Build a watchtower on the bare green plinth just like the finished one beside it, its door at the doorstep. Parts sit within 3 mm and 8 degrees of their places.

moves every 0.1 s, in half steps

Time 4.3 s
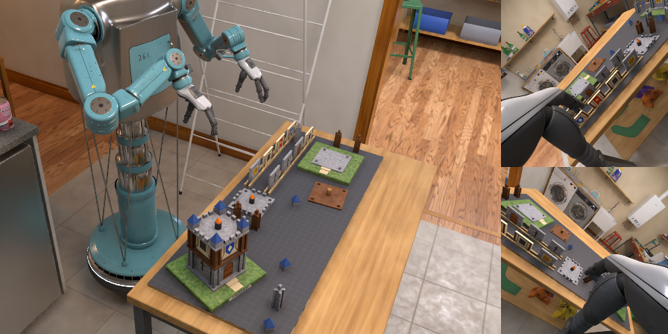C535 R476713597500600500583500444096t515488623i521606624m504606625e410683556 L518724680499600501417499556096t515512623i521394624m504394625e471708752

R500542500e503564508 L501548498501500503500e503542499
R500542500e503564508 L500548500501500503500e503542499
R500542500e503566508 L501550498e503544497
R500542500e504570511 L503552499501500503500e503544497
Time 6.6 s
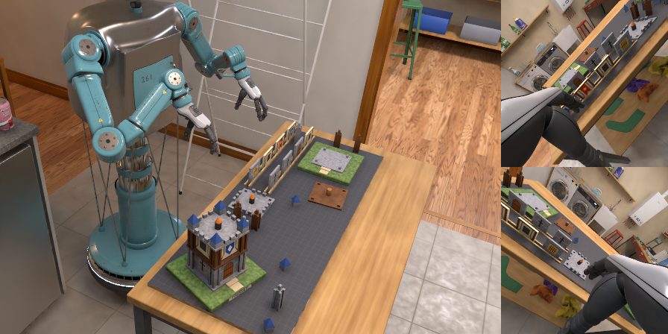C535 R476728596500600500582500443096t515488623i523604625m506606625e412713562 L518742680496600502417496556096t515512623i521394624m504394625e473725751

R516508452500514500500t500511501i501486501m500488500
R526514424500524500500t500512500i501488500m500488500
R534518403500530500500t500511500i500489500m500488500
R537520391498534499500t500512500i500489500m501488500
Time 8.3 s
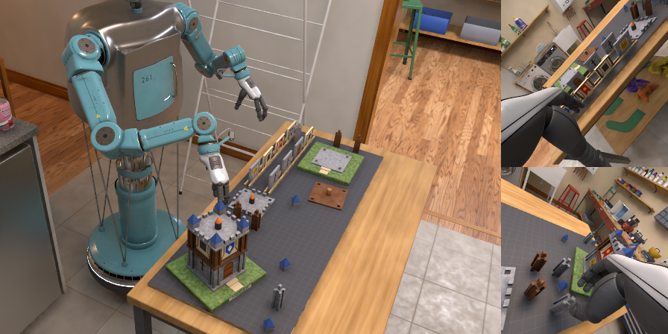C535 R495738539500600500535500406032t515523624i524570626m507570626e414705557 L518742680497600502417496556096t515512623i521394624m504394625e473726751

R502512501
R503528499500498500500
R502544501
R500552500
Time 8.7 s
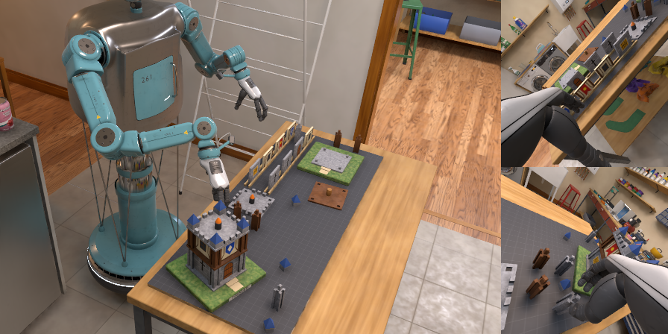C535 R495743539500600500535500406032t515523624i524570625m507570625e414707558 L518742680496600502417496556096t515512623i521394624m504394625e473726751

R500540500
R500524500
hold
hold
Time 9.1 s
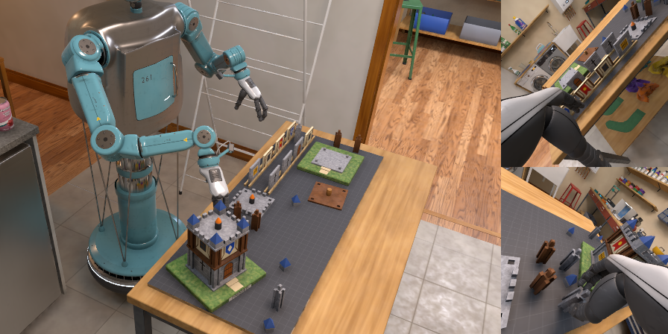C535 R495749539500600500535500406032t515523624i524570625m507570625e413709560 L518742680496600502417496556096t515512623i521394624m504394625e473726751

R500500500
hold
Rt500503500i500497500m500497500
Rt500506500i500495500m500495500
Ri500495500m500495500
Rt500505500i500495500m500495500
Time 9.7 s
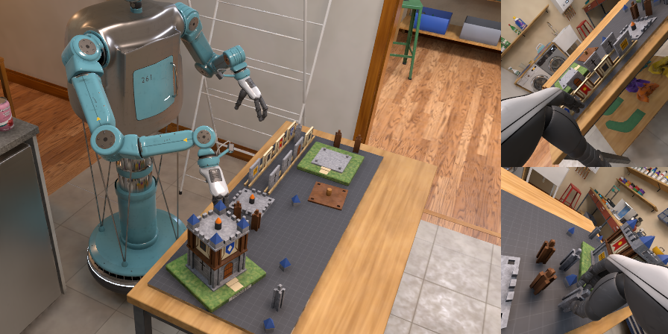C535 R495749539500600500535500407022t515528624i524566625m506565625e413709560 L518742680496600502417496556096t515512623i521394624m504394625e473726751

Rt500504500i500495500m500495500
Rt500504500i500495500m500495500
Rt500501500i500499500m500499500
Rt500506498i500498499m500498499
Rt501512496i499496498m500497498
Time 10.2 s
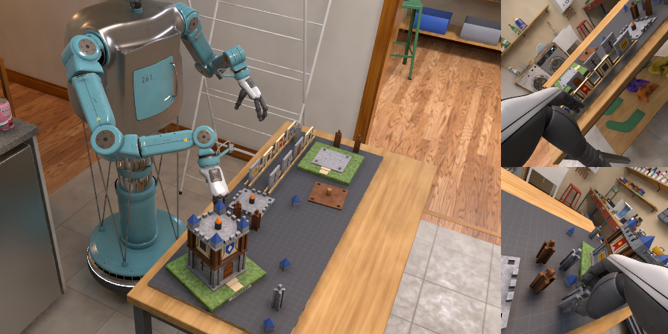C535 R495749539500600500535500407018t515529625i524563626m507562626e413709560 L518742680496600502417496556096t515512623i521394624m504394625e473726751

Rt501514496i499494498m499495498
Rm499494497
R498494504i499493498
R498486510501500503500
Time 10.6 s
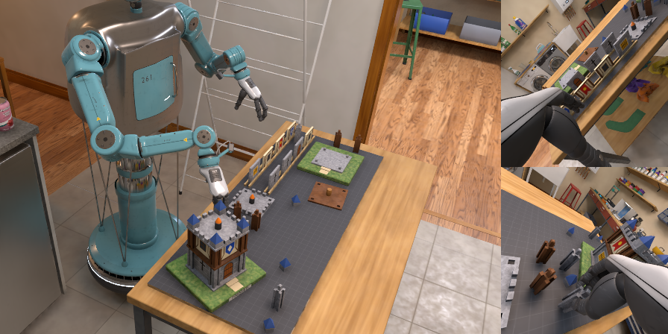C535 R495749539500600500536500407016t515532624i524563625m506562625e413709560 L518742680496600502417496556096t515512623i521394624m504394625e473726751

R494466523501498503500
R489446539
R483430552500498500500e500486491
R481424560500498500500e506484492
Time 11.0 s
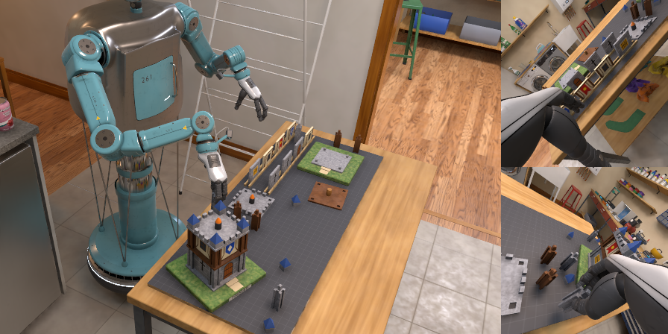C535 R493738546500600500537500407016t515532624i524563625m506562625e413708558 L518742680497600502417496556096t515512623i521394624m504394625e473725751

R481430555500496500500
R485444546
R491462529
R495480515
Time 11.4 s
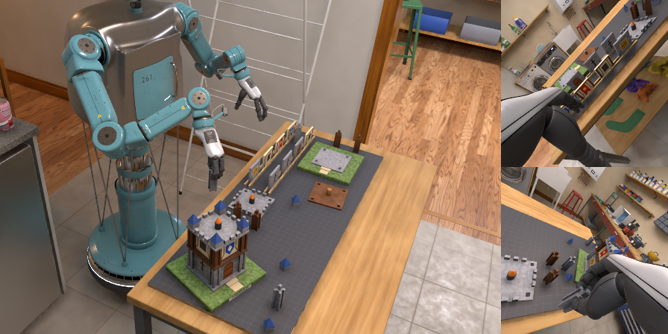C535 R490726556500600500538500408016t515532624i524563625m506562625e416706558 L518742680496600502417496556096t515512623i521394624m504394625e473725751

hold
hold
R500500500
hold
hold
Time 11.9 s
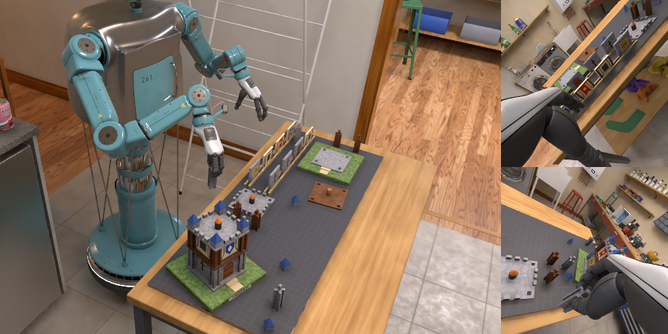C535 R490725557500600500538500408016t515532624i524563625m506562625e416705558 L518742680496600502417496556096t515512623i521394624m504394625e473725751

B503500506
B508500518
B515500530
B521500541
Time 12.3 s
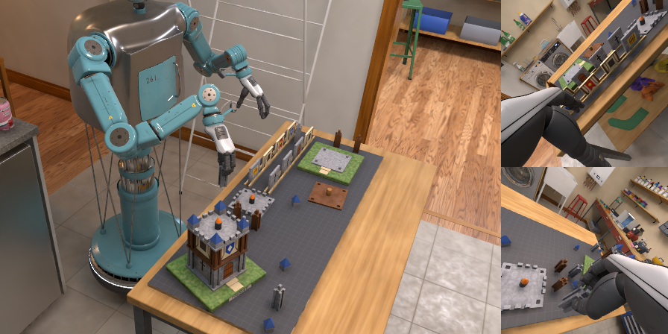C535 R501725560500600500544500410016t515532624i524563625m506562625e424705557 L521742684496600502414496551096t515512623i521394624m504394625e472725753

B525500552
B529500561
B533501567
B535501572
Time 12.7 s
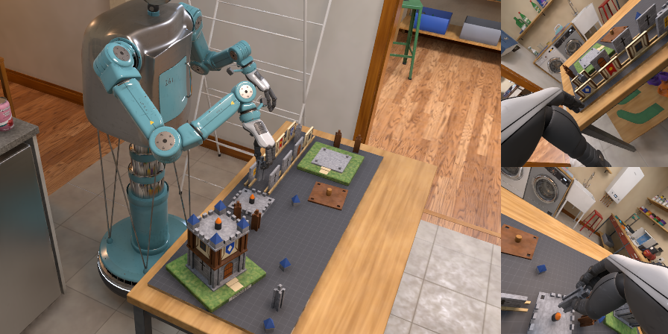C535 R531725573500600500561500420016t515532624i524563625m506562625e455705556 L527742699496600501406496533096t515512623i521394624m504394625e467725757

B536501575
B536501575
B536502574
B534502570
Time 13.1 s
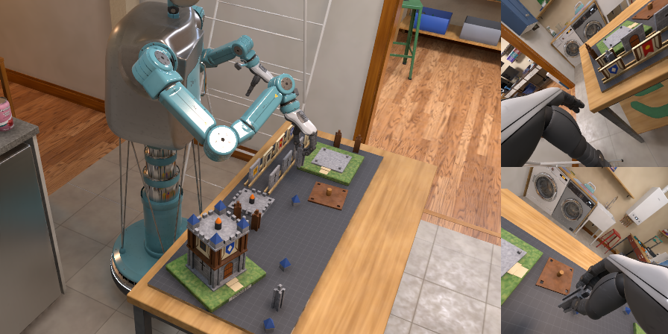C535 R564726597500600500577500436016t515532624i524563625m506562625e494705563 L532742719496600500401496511096t515512623i521394624m504394625e459725761

B531501565
B527500557
B523500548
B518500538
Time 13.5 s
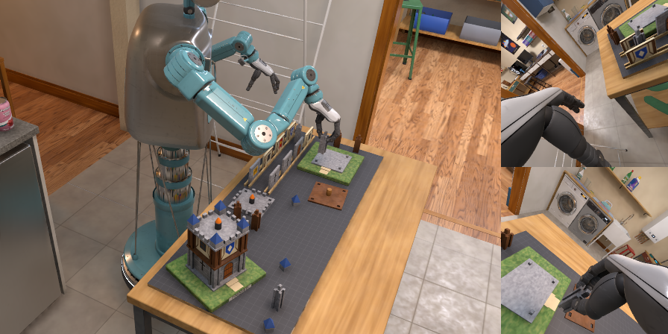C535 R584726618500600500587500450016t515532624i524563625m506562625e523705574 L532742733496600500400496494096t515512623i521394624m504394625e453725762

B513500526
B506500513
hold
hold
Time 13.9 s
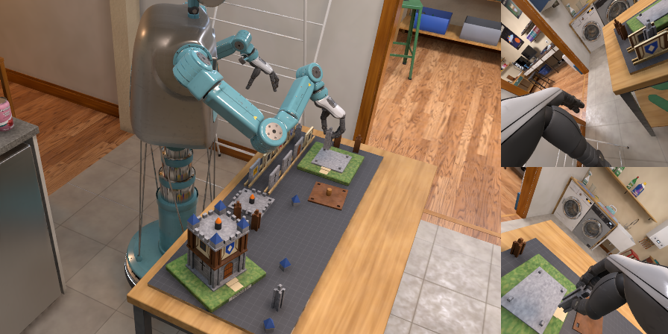C535 R588725623500600500588500453016t515532624i524563625m506562625e530705578 L531742736496600500401496491096t515512623i521394624m504394625e451725763

hold
hold
hold
hold
R497504501
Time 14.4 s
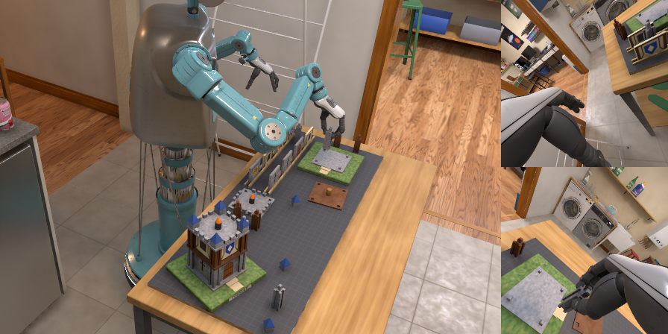C535 R588725623500600500588500453016t515532624i524563625m506562625e530705578 L531742736496600500401496491096t515512623i521394624m504394625e451725763

R494514504500498500500
R486530511500496500500
R478544514500494500500
R475550517500492500500
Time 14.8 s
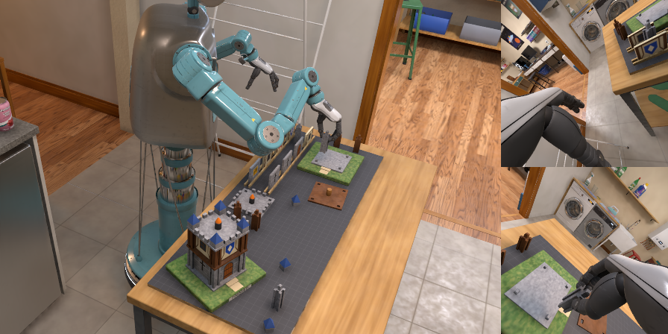C535 R585731625500600500590500456016t515532624i524563625m506562625e527709577 L531742736496600500401496491096t515512623i521394624m504394625e451725763

R477548516500492500500
R483534512
R490518507500498500500
R497506503
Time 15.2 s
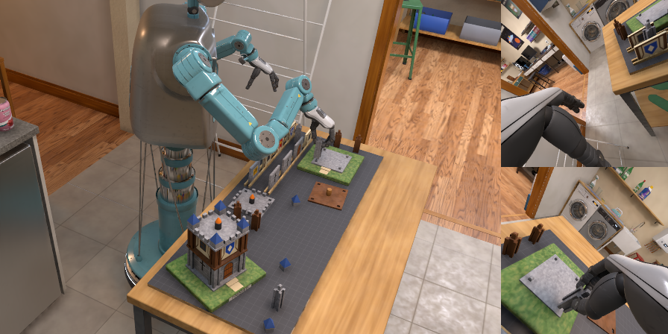C535 R581739628500600500591500459016t515532624i524563625m506562625e524712577 L531742736496600500401496491096t515512623i521394624m504394625e451725763

hold
hold
R501500498503500499500
R501502498
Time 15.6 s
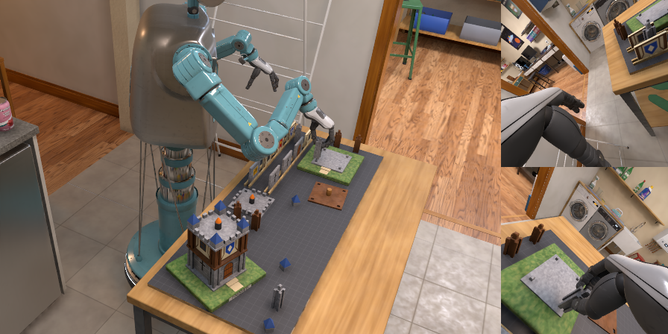C535 R581739628500600501591500459016t515532624i524563625m506562625e524713577 L531742736496600500401496491096t515512623i521394624m504394625e451725763

R501506498503498497500
R500508500
R500510500
R500512500t500512497i499492498m500495499
